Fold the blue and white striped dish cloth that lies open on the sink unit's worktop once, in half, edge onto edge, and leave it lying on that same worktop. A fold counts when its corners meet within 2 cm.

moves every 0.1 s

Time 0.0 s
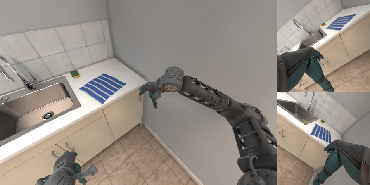C545 R512610347500600501435499576096t515488623i521606624m504606625r487607622e610598310 L438630274500600501565501424096t515512623i521394624m504394625r487393622e398602185

Rt500501500i500499500m500499500r500499500 Lt500499500i500501500m500501500r500501500
R494504502500498500500t500512501i500488501m500488500r500488500 L502501505500498500500t500489501i500512501m500512500r500512500
R485509505500495500500t500512501i500486501 L505503513500495500500t500488501i500514501
R473517508500491500500t500514501i500487500m500488500r500489500 L509505523500492500500t500486501i500513500m500512500r500512500
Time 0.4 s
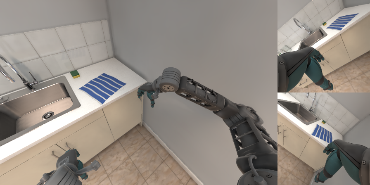C545 R510612348500600501433499574083t515498624i521595625m504597625r487597622e608600311 L439630276500600501567501426083t515503624i521405625m504403625r488403622e399602188

R464524511500488500500t500513500i500488500m500488500r500488500 L512507531500488500500t500487500i500512500m500512500r500512500
R459530512500486500500t500512500i500488500m500488500r500488500 L515509536500486501500t500488500i500512500m500512500r500512500
R459533513500486501500t500510500i500495500m500488500r500489500 L516510537500486501500t500490500i500505500m500512500r500511500
R460534512500486501500t500504500i500495500m500495500r500495500 L515511537500487500500t500496500i500505500m500505500r500505500
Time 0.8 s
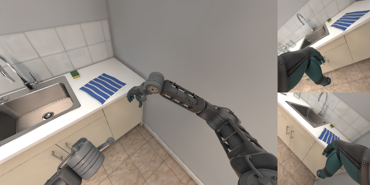C545 R493624353500600500420500559053t515513624i521581625m504581625r488582622e594609313 L445634291499600500581501441053t515487624i521418625m504419625r488418622e408605204

R461536512500487501500t500503500m500496500r500496500 L514513536500487500500t500497500m500503500r500504500e526498538
R463534511500487501500t500507499i500494499r500498500 L514514534500487500500t500497500r500502500e523489536
R467532510500488501500t500499500i500499500m500499500 L512514531501488501500t500487498i500508499m500505499e523490532
R473527508501490500500t500499500 L510513525501490501500t500496500i500503500m500502500e522497524
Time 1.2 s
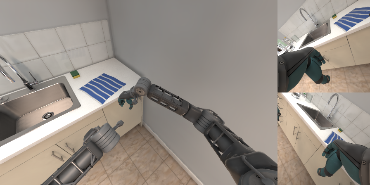C545 R478637358499600500410500544047t515516624i521577625m504579625r488579622e582615314 L450640304499600500590501456040t515479624i521425625m504423625r488421622e418603219

R479522506501492500500 L508512519500492500500t500503500i500498500m500499500e520502517
R487514504i500501500 L505508512500495500500
R494506502500498501500 Lm500499500
hold
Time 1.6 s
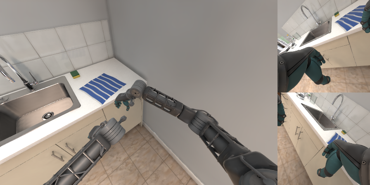C545 R473642359499600500408499539049t515515624i521579625m504579625r488579622e576617314 L452643308499600500592501461049t515485624i521421625m504421625r488421622e424603224

L500500499
hold
hold
B505500499
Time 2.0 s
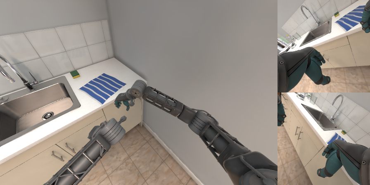C545 R474642359499600500408499539049t515515624i521579625m504579625r488579622e576617314 L452643308499600500592501461049t515485624i521421625m504421625r488421622e424603224

B514500497
B524499494
B534499491
B543500489
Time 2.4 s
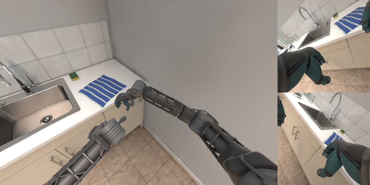C545 R474642359499600500408499539049t515515624i521579625m504579625r488579622e576617314 L452643308499600500592501461049t515485624i521421625m504421625r488421622e423603224

B551500487
B557500486
B563500484
B569501483
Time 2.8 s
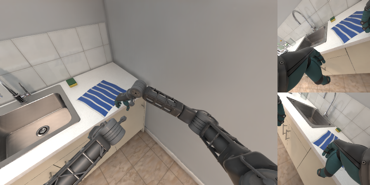C545 R474642359499600500408499539049t515515624i521579625m504579625r488579622e576617314 L452643308499600500592501461049t515485624i521421625m504421625r488421622e424603224

B573502482
B575504482
B575504481
B575505481
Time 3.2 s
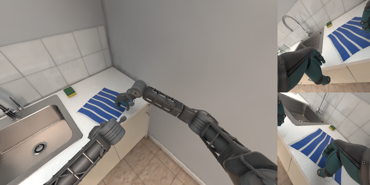C545 R473642359499600500408499539049t515515624i521579625m504579625r488579622e578617311 L452642308499600500592501461049t515485624i521421625m504421625r488421622e426603220

B573506482
B570507483
B566507484
B560507484
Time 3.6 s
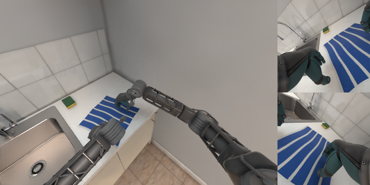C545 R473642359499600500408499539049t515515624i521579625m504579625r488579622e578617312 L452642308499600500592501461049t515485624i521421625m504421625r488421622e426604221

B553507486
B546506488
B538506491
B528505493
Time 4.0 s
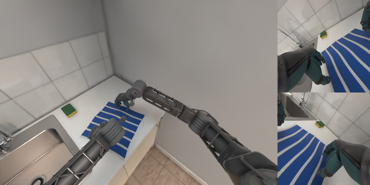C545 R473642359499600500408499539049t515515624i521579625m504579625r488579622e576617314 L452642308499600500592501461049t515485624i521421625m504421625r488421622e424604224

R501501499 B518503495
B509501498
hold
hold
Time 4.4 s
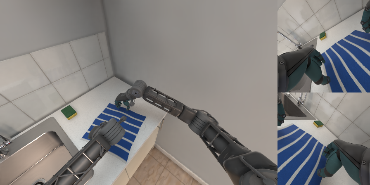C545 R474643359499600500408499539049t515515624i521579625m504579625r488579622e576617314 L452642308499600500592501461049t515485624i521421625m504421625r488421622e424604224

hold
hold
hold
hold
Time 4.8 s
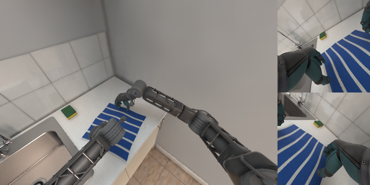C545 R474643359499600500408499539049t515515624i521579625m504579625r488579622e576617314 L452642308499600500592501461049t515485624i521421625m504421625r488421622e424604224

hold
hold
R501509500t500505500i500495500m500495500r500495500 L500509500t500495500i500505500m500505500r500505500
R501519501 L500519501
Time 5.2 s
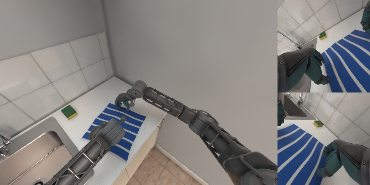C545 R474643359499600500408499539048t515515624i521578625m504578625r488578622e576617314 L452643308499600500592501461047t515484624i521422625m504422625r488422622e424604224

R502526500t500505500i500495500m500495500r500495500 L501526500t500495500i500505500m500505500r500505500
R501525500t500501500i500499500m500499500r500497500 L501524501t499500500i500500501m499500500r500503500
R501521501t500508499i500495499m500497499 L500520501t500491499i500505500m500502500
R500517501t500502500i500498500m500498500 L500516501t500498500i500502500
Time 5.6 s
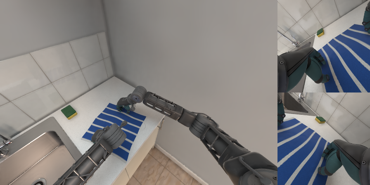C545 R474654360499600500408499539034t515523624i521571625m504573625r488573622e577620312 L452654309499600500592501461034t515477624i521428626m504427625r488427622e425608223

R500512500t501509498i500495499m500497499 L501512500t501490498i500507498m500504499
R500509499t500498500i500501500m500500501 L500509500t500502501i500499500m500501500
R500507500 L500506500
R500506500i500502501m500501501 L500505500
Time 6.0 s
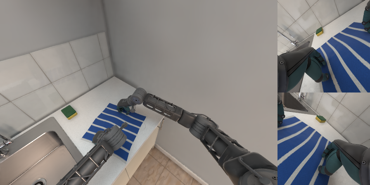C545 R474656360499600500408499539031t516525623i521571625m504570625r488573622e577621311 L452657309499600500592501461031t515475624i521430625m504429625r488427622e426610222

R501507499500501499500t499496502 L500505499t500503500
R502508499m500503501 L500507498t501504500
Rt499496501i500501500 L500507498500500500500i500497500
R502509498m500503500
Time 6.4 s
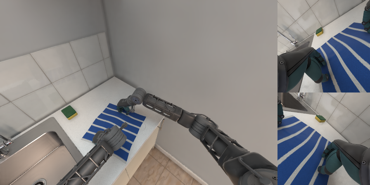C545 R474656360499600501408499540033t516523625i521571625m504571625r488573622e577621311 L452657309499600501592501461032t514477624i521431625m504429625r488427622e426610222

Rt498496500 Lt502504501i501496501
Li501496501m500498501
Rt497496501i500502501 Li501495501
R504508498t499503501i500497501m500496501r500495500 L502506497t501498501i500502501m500504501r500505500
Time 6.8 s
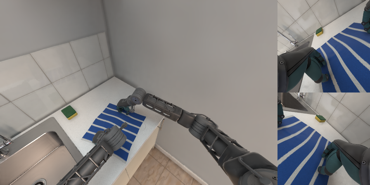C545 R474656360499600501408499540034t516523624i521570625m504573625r488573622e577621311 L452657309499600501592501461032t514477624i521430625m504429625r488428622e426610222

R505506497i500496500 L503505496t501497501i500503501
R506505497t499505500i500494500m500495500r500494500 L504505496t501497500i500504500m500505500r500505500
R506505496t499506500i500494500m500494500r500494500 L505505496t501495500i500506500m500506500r500505500
R506505497t499505500i500495500m500494500r500494500 L505505496t501496500i500506500m500506500r500505500
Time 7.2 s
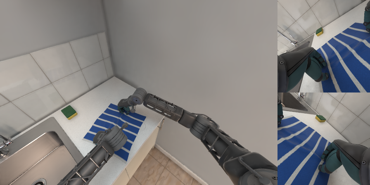C545 R475656359499600501408499540021t516529625i521564626m504566626r488565622e578621311 L453657309499600501592501461022t514472624i521436625m504436625r488435622e426610222

R505505497t499504500i500494500m500495500r500494500 L505505496t501497500i500505500m500505500r500505500
R505505497t499504500i500494500m500494500r500494500 L505505496t501496500i500505500m500505500r500505500
R505505497t499505500i500494500m500495500r500494500 L505505496i500505500m500505500r500505500e500499501
R506505497t499505500i500494500m500495500r500494500 L505505496t501497500i500505500m500505500r500505500
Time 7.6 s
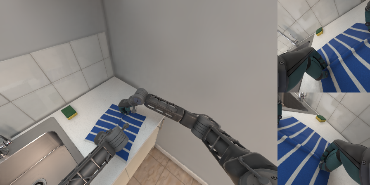C545 R476656359499600501408499539011t516533625i521558626m504559626r488558622e579621310 L454657308499600501592502461012t515468624i521441625m504441625r488440622e426610222

R506505497t499505500i500494500m500495500r500494500 L505505496t500497500i500505500m500505500r500506500
R505505497t499505500i500493500m500495500r500494500 L505505496t500497500i500505500m500505500r500506500
R505505497t499505500i500493499m500494500r500494499 L505505497t500497500i500505500m500505500r500506500
Rt500506500i500493498m500494500r500494499 L505505497t500496501i500505500m500505500r500506500
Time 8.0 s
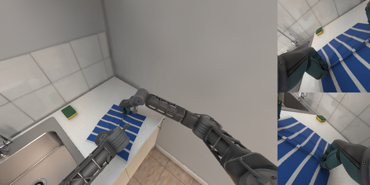C545 R477656358499600501408499539000t515539625i521552626m504553626r487550622e581621310 L455656308499600501592502461001t515465624i521448626m504448625r488448622e426610222

R504506498t500507500i500496499m500494500 Lt500496500i500505499m500505500r500506500
Rt500504499m500499499r500498500 Lt500495500i500505499m500505500
Rt501518493i498487495m500495497 Lt500498499i500503499m500501499
R503506498t503531485i497479491m501491495 Lt502484494i499511496m500504497
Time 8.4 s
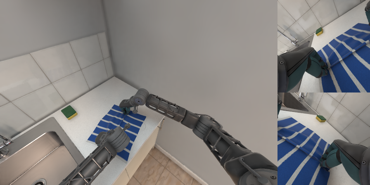C545 R477656358499600501408499539000t515540626i521552626m504550625r487547621e581621310 L456656308499600501592501461000t515463625i521449626m504451626r488453622e427610222

Rt505540478i497475487m501489494 Lt504470487i498518492m501508495
R503503499t505539479 L501502497t505462481i497523489m501511494
R502498498 L500497497
R502491499 L500490497
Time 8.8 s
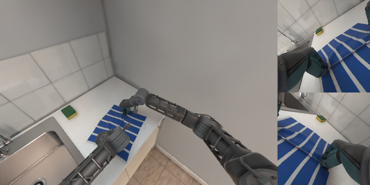C545 R478655358499600500408499540000t515542625i522552626m506549625r487547621e581621310 L456656307499600501592501461000t514461624i521451625m506451625r488453622e426610222

R501483500 L500482499
R500481501 L500482501
L500490501
L500498499
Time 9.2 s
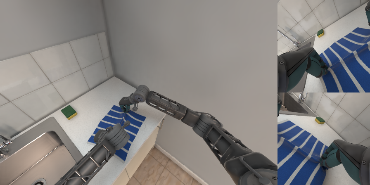C545 R478650358499600501408499540000t515542625i522552626m506549625r487547621e581619311 L456650307499600501592501461000t514461624i522451625m506450625r488453622e426608223

hold
hold
hold
L500500500
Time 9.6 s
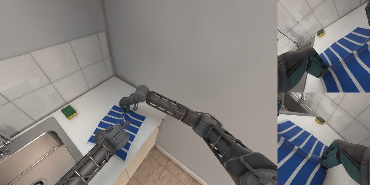C545 R478650358499600500408499540000t515542625i522552626m506549625r487547621e581619311 L456650307499600501592501461000t514461624i522451625m506450625r488453622e426608223

hold
Lm499512494
hold
hold
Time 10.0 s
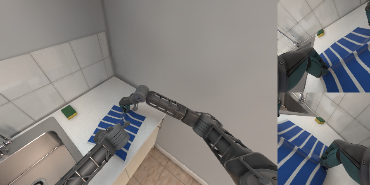C545 R478650358499600500408499540000t515542625i522552626m506549625r487547621e581619311 L456650307499600501592501461000t514461624i522451625m508450626r488453622e426608223

hold
hold
hold
hold
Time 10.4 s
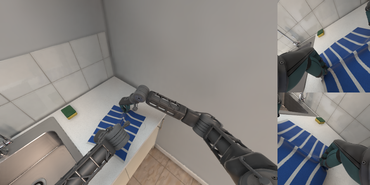C545 R478650358499600500408499540000t515542625i522552626m506549625r487547621e581619311 L456650307499600500592501461000t514461624i522452625m508450626r488453622e426608223

hold
hold
hold
hold
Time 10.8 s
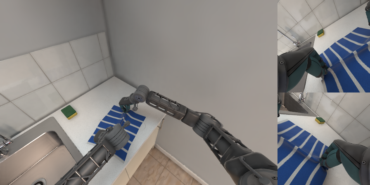C545 R478650358499600500408499540000t515542625i522552626m506549625r487547621e581619311 L456650307499600501592501461000t514461624i522452625m508450626r488453622e426608223

hold
hold
hold
hold
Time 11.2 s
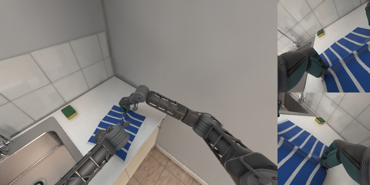C545 R478650358499600500408499540000t515542625i522552626m506549625r487547621e581619311 L456650307499600501592501461000t514461624i522452625m508449626r488453622e426608223

R503488499 L503488498
R507476498 L507476497e498488505
R512463497 L512464496e496476509
R515460495 L515460494e495466512
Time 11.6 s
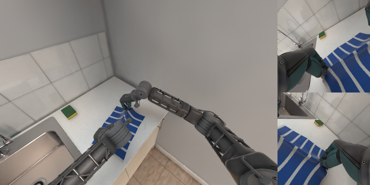C545 R481640357499600501408499540000t515542625i522552626m506549625r487547621e583617313 L459640306499600501592501461000t514461624i522452625m508449626r488453622e425603225

R519456492 L518456492e494456513
R520455491 L519455491e496451513
R516453494 L515454493e498450511
R507457498 L506459497e496452505
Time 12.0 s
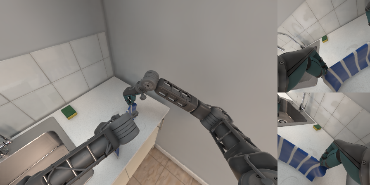C545 R488622354499600501408499540000t515542625i522552626m506549625r487547621e588610315 L466622303499600501592501461000t513461624i522452625m508449626r488453622e423585230

R487480506 L487481505e491457498
R469506513e467503506 L469506513e488468492
R459525515 L459524516e487488490
R460528516 L458529517e488502490
